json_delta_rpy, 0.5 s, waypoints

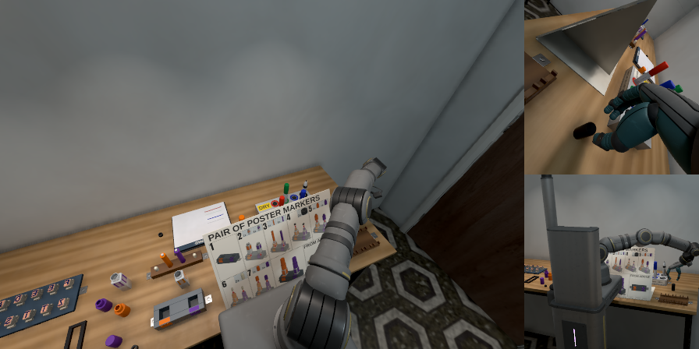R 378 -356 76, 2 0 -100, 14 99 0, 31, tips 13 17 105, 20 62 105, 6 61 105. Base. Camera 16 127 763, 67 -27 -69, -38 -93 0

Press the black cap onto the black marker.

{"arm": {"position": {"x": -2.6, "y": -2.1, "z": -9.0}, "rotation": {"roll": -0.1, "pitch": 1.1, "yaw": -0.5}, "thumb": {"thumb_x": 0.1, "thumb_y": 0.3, "thumb_z": 0.0}, "index": {"index_x": 0.0, "index_y": 0.1, "index_z": 0.0}, "middle": {"middle_x": 0.0, "middle_y": -0.6, "middle_z": -0.1}}, "base": {"forward": 0.0, "left": -0.1, "turn_left": 0.0}}
